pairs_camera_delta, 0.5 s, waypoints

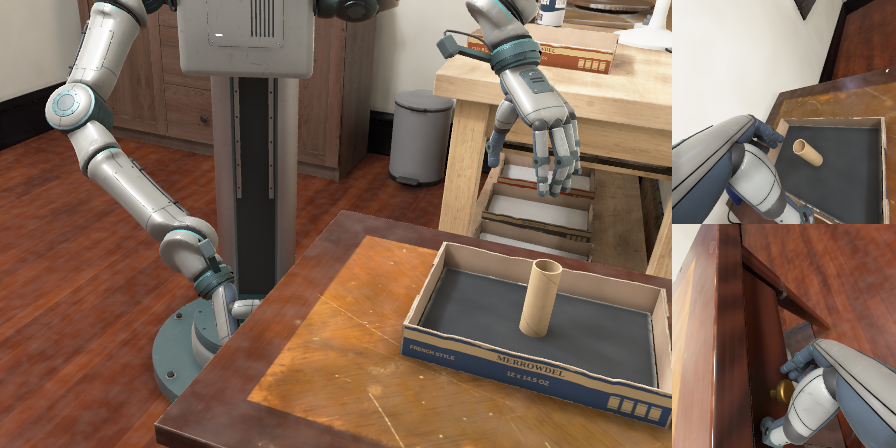R -79 185 974, 96 29 -1, -28 92 -25, 63, tips 14 8 122, 21 86 123, 4 87 123, -13 87 119, -28 88 105. L 243 -68 838, -4 89 46, -44 -43 79, 89, tips 15 5 122, 21 -99 120, 4 -100 123, -13 -101 120, -28 -98 100. Camera 658, 5 -88 -46

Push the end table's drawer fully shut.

R: position x=-42 y=-16 z=+10 rotation rx=+0.0 ry=+0.1 rz=+0.5 grip=+19 thumb thumb_x=+2 thumb_y=-9 thumb_z=-1 index index_x=+1 index_y=+9 index_z=-1 middle middle_x=+0 middle_y=+9 middle_z=+0 ring ring_x=+0 ring_y=+8 ring_z=+0 little little_x=+0 little_y=+7 little_z=-3 | L: position x=+1 y=+1 z=+0 rotation rx=+0.0 ry=+0.0 rz=+0.1 grip=+1 thumb thumb_x=+0 thumb_y=+0 thumb_z=+0 index index_x=+0 index_y=+1 index_z=+0 middle middle_x=+0 middle_y=+0 middle_z=+0 ring ring_x=+0 ring_y=+0 ring_z=+0 little little_x=+0 little_y=+0 little_z=+0
